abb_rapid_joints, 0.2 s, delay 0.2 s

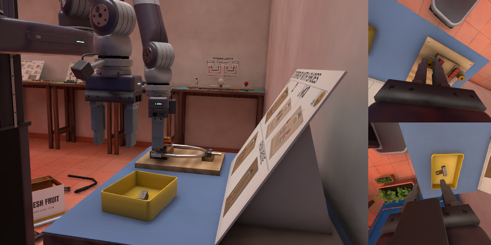R joints 7 39 40 79 0 21 -104, 453 -238 123, 0 0 -100, 99 12 0, 54. L joints -28 60 26 72 0 22 53, 446 -15 65, 0 0 -100, -42 91 0, 18. Torso joints 897. Base. Camera 764 -759 267, -31 93 -18, 95 32 3
T_ROB_R: MoveAbsJ [7.1,39.2,40.5,79.3,0.4,20.6,-104.4], vmax, fine, tool0;
T_ROB_R: g_MoveTo 53.7;
T_ROB_L: MoveAbsJ [-27.9,60.1,25.8,71.7,-0.4,22.1,53.0], vmax, fine, tool0;
T_ROB_L: g_MoveTo 18.4;
Set_torso [897.3];
Set_base [0.0,0.0,0.0];

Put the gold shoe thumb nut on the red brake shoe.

T_ROB_R: MoveAbsJ [7.1,39.2,40.5,79.4,0.3,20.6,-104.3], vmax, fine, tool0;
T_ROB_L: MoveAbsJ [-27.9,60.4,25.8,71.1,-0.3,22.9,0.5], vmax, fine, tool0;
T_ROB_L: g_MoveTo 0.4;
Set_base [-0.1,0.0,0.0];
